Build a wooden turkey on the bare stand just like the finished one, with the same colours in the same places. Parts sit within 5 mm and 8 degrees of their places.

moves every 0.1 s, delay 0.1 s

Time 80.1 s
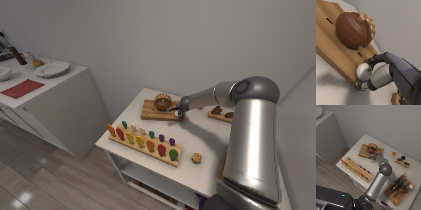C543 R531639383498600500508500600049t513508605i520571606m505570606r491535547e556545310 E476543

Rt500496500r500499505
Rr500499504
Rr500499503
hold
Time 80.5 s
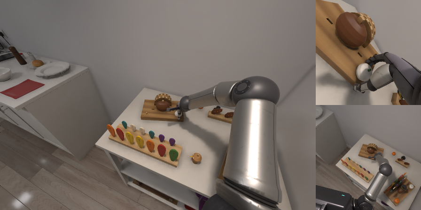C543 R531639383498600500508500600064t513501605i520577606m505577605r491534554e556545310 E476543

R499493499
R500483499
R500474499
R500471498
R499476498
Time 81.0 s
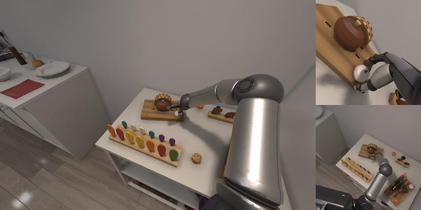C543 R531636383498600500508500600064t513501605i520577606m505577605r491534555e557542308 E476543

R499485499
hold
hold
hold
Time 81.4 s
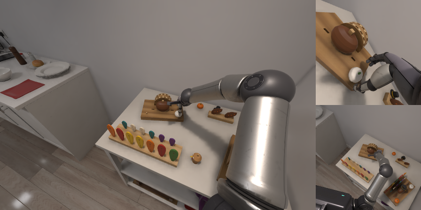C543 R531628383498600500508500600064t513501605i520577606m505577605r491534555e557539306 E476543

hold
R514498498500501499500t500508500i500493500m500492500
R530496497500502498500t500512500i500489500m500488500
R548493497500504496500t500511500i500489500m500488500
R558490496499506495500t500510500i500489500m500488500
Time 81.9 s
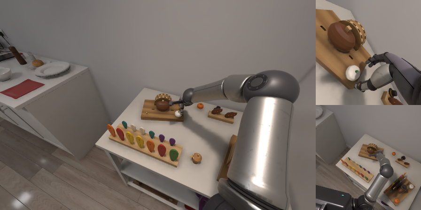C543 R535628382499600500509500600051t513507605i520571606m505571606r491534555e560539304 E476543

R563489496499507493500t500510500i500488500m500488500
R565488496499508493500t500510500i500494500m500494500
R564488496499508492500t500503500i500494500m500495500
R565488496498509492500t500504500
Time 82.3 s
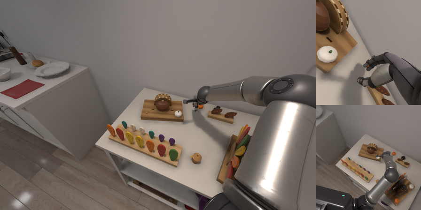C543 R557625382506600499516500599026t513519605i520558606m505557606r491534555e568538299 E476543

R565489496498509492500t500503499i500497499m500497499
R565490496498509492500t500509498i499495499m500496498r500500499
R565491496498508492500t500502500i499500500m500500499r500500501
R565493496498508493500i500501500m500501500r500500501
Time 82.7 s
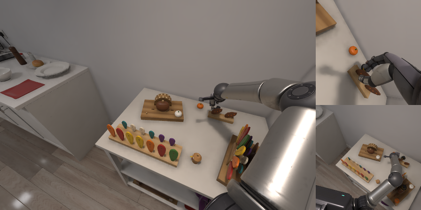C543 R577621381514599496525500597019t513523604i520554605m505554605r491534555e574539295 E476543

R564496496498507493500m500502501
R560501496498507494500
R545510497
R527518498499503497500
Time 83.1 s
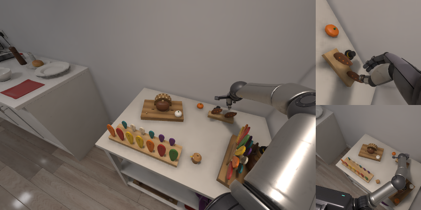C543 R603620379522597492535500594018t513524605i520555605m505555605r491534556e580544293 E476543

R511516499
hold
hold
hold
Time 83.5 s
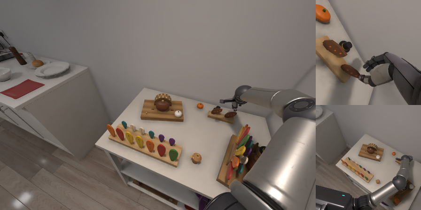C543 R610625379524597490538500593018t513524605i520555605m505555605r491534556e581549294 E476543

hold
hold
R498499500
R497499500
hold
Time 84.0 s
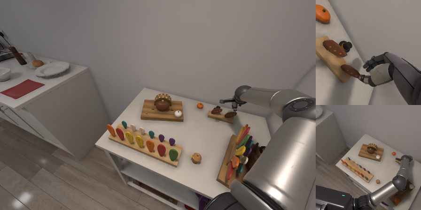C543 R610625379524597490538500593018t513524605i520555605m505555605r491534556e581549294 E476543

hold
hold
R499511499
R499522498
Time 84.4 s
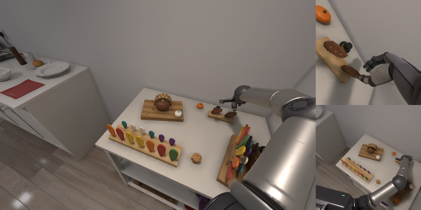C543 R610625379524597490538500593018t513524605i520555605m505555605r491534556e581549295 E476543

R499527498500501500500
R499522498
R499512499
R499505499
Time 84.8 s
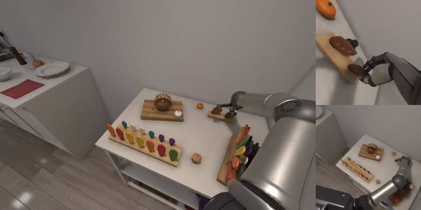C543 R610634378524597490538500592018t513524605i520555605m505555605r491534556e580552297 E476543

hold
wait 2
Rt500506500i500496500m500495500
hold
Rt500506500i500496500m500495500
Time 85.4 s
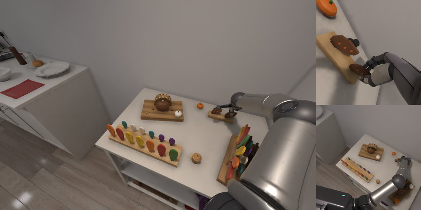C543 R610634379524597490538500592016t513525605i520554605m505554605r491534556e580553297 E476543

Rt500505500i500496500m500495500
Rt500505500i500496500m500495500
Rt500505500i500496500m500495500
Rt500500499i500495500m500500499
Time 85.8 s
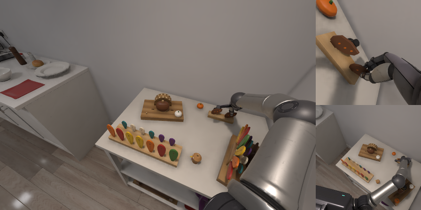C543 R610634379524597490538500592005t513531605i520549605m505548606r491534556e580553297 E476543

Rt500505498i500499499m500497498
Rt501512495i499497498m499495497r500500498
Rt502518494i498495498m499492497
Rt502518494i498493498r500500497
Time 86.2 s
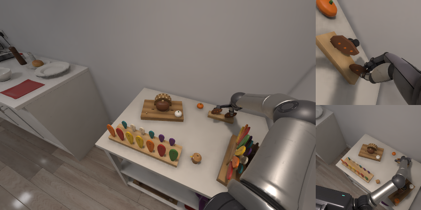C543 R610634379524597490538500592003t513531605i520547605m506547605r491534556e580553297 E476543

Rt501516494m500492496
R499493499i499492497m500491496r500500498
R499483499r500500498
R498470499500499500500r500500498
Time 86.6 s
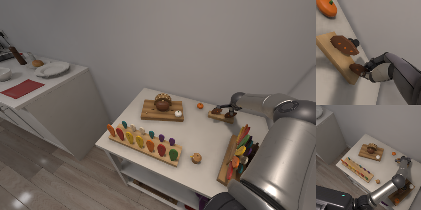C543 R610634379524597490538500592001t513534605i520548606m506547606r491534552e580553297 E476543

R495460499
R486455501500497500500i498493497r500501498
R473453503500496500500
R459458506500495500500e486473496
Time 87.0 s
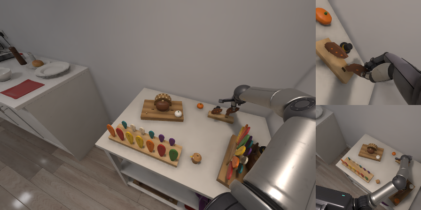C543 R608622379524597491537500593001t513533605i520547605m506547606r491534550e580547294 E476543

R448467508501495500500r500501498
R440478510501494499500
R437487511500493499500
R435494511500493500500
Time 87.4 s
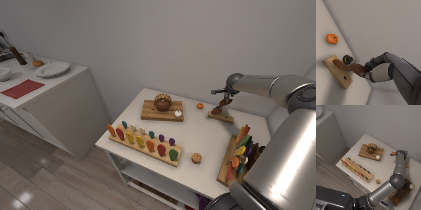C543 R592610382525597493531499595001t513533605i519547605m506547606r491535548e575538293 E476543

R435499511500493500500
R435503511501493500500
R435506511501492500500
R436509511501492501500
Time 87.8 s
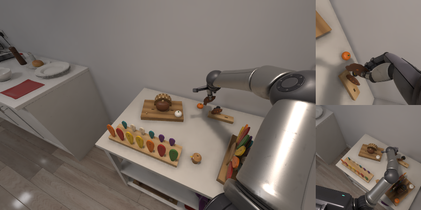C543 R570609386526596495523499597001t513533605i519547605m506547606r491535548e565534298 E476543

R437511510500493501500e465502519
R437514510500493500500
R437517510500494500500
R440521510501494500500
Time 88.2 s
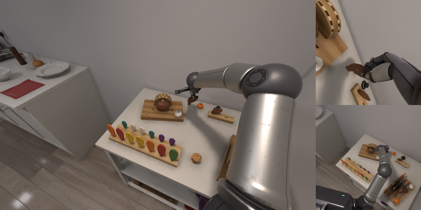C543 R548613390526596498514499599001t513533605i519547605m506547606r491535548e553535304 E476543

R445524509501495501500
R458526507501496501500
R475526503
R489521501
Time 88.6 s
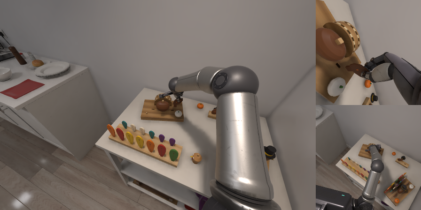C543 R528621394526597500508498600001t513533605i519547605m506547606r491535548e541540311 E476543

hold
R500503499
hold
hold
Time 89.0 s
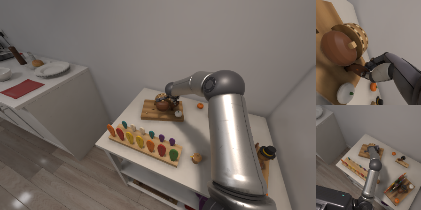C543 R526627394526597500507498600001t513534605i519547605m506547606r491535548e538543313 E476543

hold
hold
R500499498
hold
hold
R500498499
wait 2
R500500498501497498500
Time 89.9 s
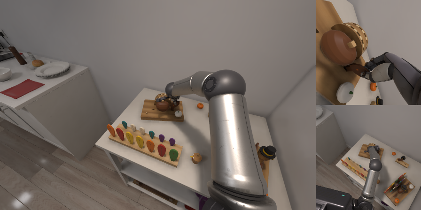C543 R526627394526597500507498600001t513534605i519547605m506547606r491535548e538542313 E476543

R500502498502494497500
R499503498
R499503498501497498500
R499504499
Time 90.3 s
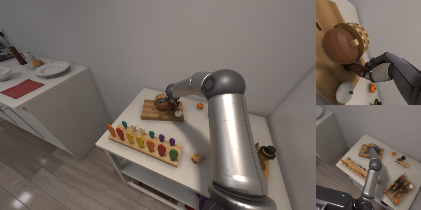C543 R526627394528596503502496600001t513533605i519547605m506547606r491535548e538542313 E476543

R500506499
R500508499
R500509499
R500510499
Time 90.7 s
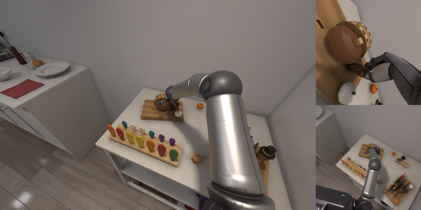C543 R526630394529596504501496600001t513534605i519547605m506547606r491535548e537543313 E476543

R499510499
hold
hold
hold
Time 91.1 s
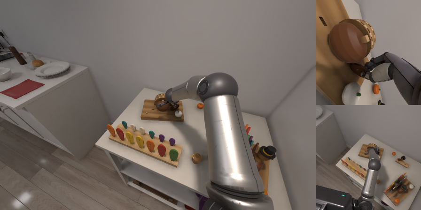C543 R526633394529596504501496600001t513534605i519547605m506547606r491535548e536545314 E476543

hold
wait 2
R499500498
hold
hold
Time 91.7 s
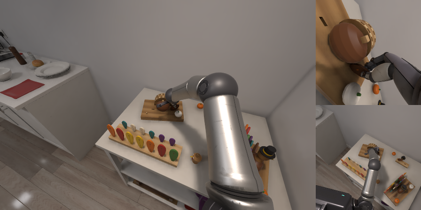C543 R526633394529596504501496600001t513534605i519547605m506547606r491535548e536545314 E476543

hold
hold
Rt500508498i500497499m499495498
Rt501500500i500500501m500499500
Rt500499500i500502500m500502500
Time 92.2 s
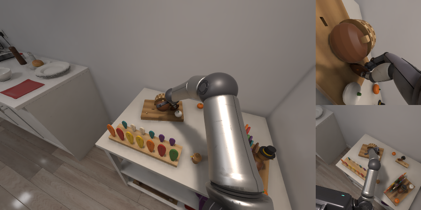C543 R526633394529596504501496600002t513533605i519548605m506547606r491535548e536545314 E476543

Rt500498500i500503500m500503500
Rt500497499i500504499m500504499
Rt500492500i500507500m500507500r500499502
Rt500493500i500504500m500506500r500499504
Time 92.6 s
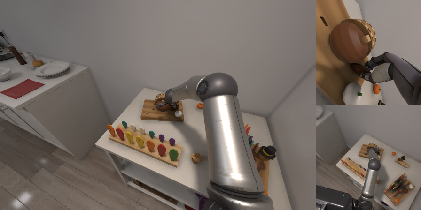C543 R526634394529596504501496600009t513530605i520551605m506550605r491535548e536545314 E476543

Rr500499505
Rm500501500r500499505
hold
Rr500500502
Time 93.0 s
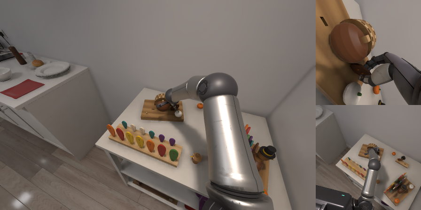C543 R526634394529596504501496600019t513524605i520555605m506555606r491534553e536545314 E476543

Rr500500501
R499492499r500500501
R497480499
R506470497500501501500
R523466495500504503500
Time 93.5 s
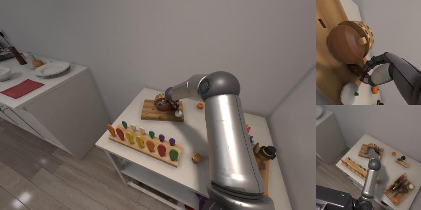C543 R526630394529596504501496600019t513524605i520555605m506555606r491534555e536544313 E476543

R543470493500507505500e535483485
R556477492499508507500e542487483
R562484492499509508500
R564488491500511508500
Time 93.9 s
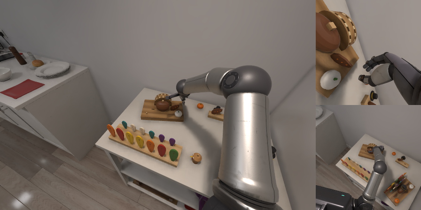C543 R540621392523597501509497600019t513524605i520555605m506555606r491534555e547538309 E476543

R565491491500512509500
R565493491501512509500
R566496492501512509500
R566498492501511508500
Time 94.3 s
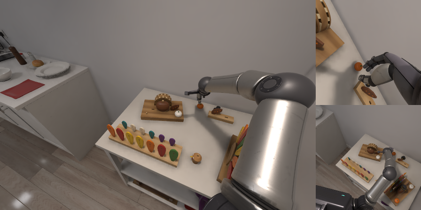C543 R560618390513599499522498598019t513524605i520555605m506555606r491534555e564539302 E476543

R564501492501510507500
R563506491501509507500
R552512492501508505500
R534520495501505503500
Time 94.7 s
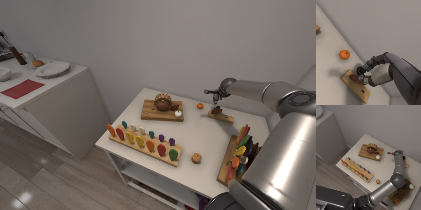C543 R585619387502600499535500594019t513524605i520555605m506555606r491534555e578545296 E476543

R516519498e504512502
R504512499501501500500e499504503
R500504499
hold
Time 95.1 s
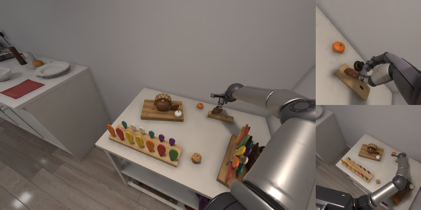C543 R592625386500600500538500592019t513524605i520555605m506555606r491534555e581550295 E476543

hold
hold
R499511500
R499522500499500500500
R499527499
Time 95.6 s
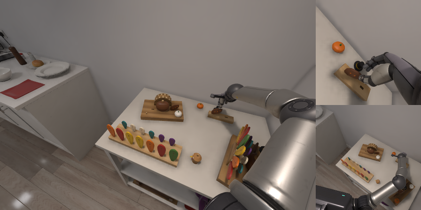C543 R592625386500600500538500592019t513524605i520555605m506555606r491534555e581550295 E476543

R499522500
R499512499
hold
hold
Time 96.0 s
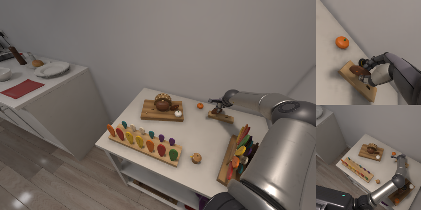C543 R592634386500600499538501592019t513524605i520555605m506555606r491534555e580554298 E476543

hold
Rt500506500i500495500m499494500
hold
Rt500506500i500495500m500494500
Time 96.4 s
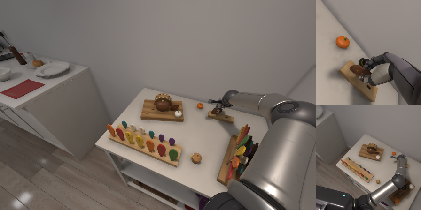C543 R592634386500600500538500592014t513526605i520552606m505552606r491534555e580554298 E476543

Rt500506500i500494500m500494500
Rt500506500i500494500m500494500
Rt500506499i500494499m500494499
Rt500505498i500498499m500497498
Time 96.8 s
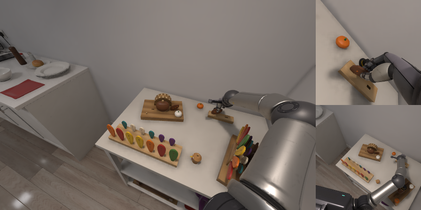C543 R592634386500600500538500592003t513531606i520547606m505547606r491534555e580554298 E476543

R499500499t501512496i499496498m500495497r500500499
Rt501518493i498494497m499493496r500500497
Ri498492497m499492496
Rt502517493
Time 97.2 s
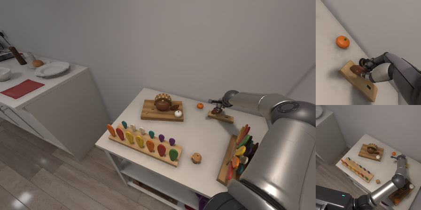C543 R592634386500600500538500592001t513532605i520546605m505546606r491534553e580554298 E476543

Rr500500498
R499494499r500500498
R499484499
R499476499r500500498
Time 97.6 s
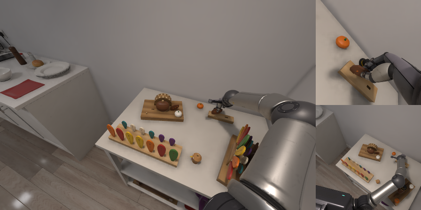C543 R592634386500600500538500592001t513533605i520547606m505546606r491534551e580554298 E476543

R499473499
R499477499r500501498
hold
hold
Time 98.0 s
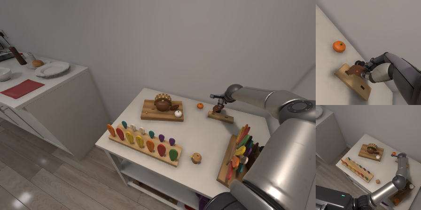C543 R592626386500600500538500592001t513533605i520547606m505546606r491534549e581551295 E476543

Rt501516494r500501499
hold
hold
R500484499
R500467499
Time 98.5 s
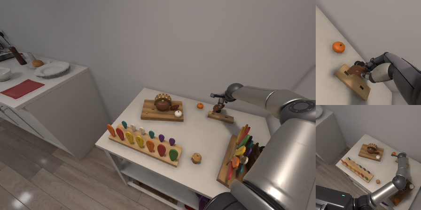C543 R592625386500600500538500592001t513533605i520547606m505546606r491535548e581551295 E476543

R499448499e501483488
R499440498e499481488
R499444498e498483490
R499454499e498488493
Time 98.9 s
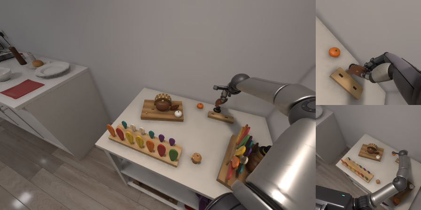C543 R592610386500600500538500592001t513533605i520547606m505546606r491535548e581546292 E476543

R499473499
R499487500
hold
hold
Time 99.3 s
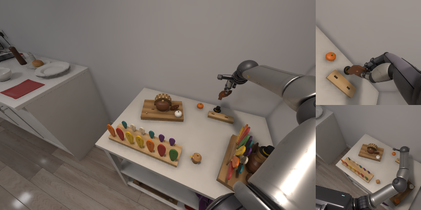C543 R592599386500600500538500592001t513533605i520547606m505546606r491535548e581543290 E476543

R499499499
B500500501
B502501509
B505503524
B508506541
